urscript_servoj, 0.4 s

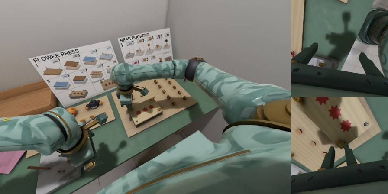R joints 77 29 -81 108 111 -116 53, 430 -92 910, 0 0 -100, -89 46 0, 26. L joints 100 32 -104 139 110 -96 53, 287 101 945, 0 -1 -100, -100 -10 0, 110. Torso joints 323. Base. Camera 138 -34 1352, 54 -28 -79, -46 -89 0
servoj([1.3468, 0.4995, -1.4164, 1.8824, 1.9357, -2.0184, 0.9228]) # right
rq_move(195) # right
servoj([1.7409, 0.5517, -1.8123, 2.4327, 1.9249, -1.6701, 0.9227]) # left
rq_move(0) # left
set_torso([0.323])
set_base([0.000, 0.000, 0.0000])

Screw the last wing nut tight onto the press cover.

servoj([1.4134, 0.4760, -1.3909, 1.5639, 1.9522, -1.9748, 1.0079]) # right
set_base([0.000, 0.000, -0.0001])
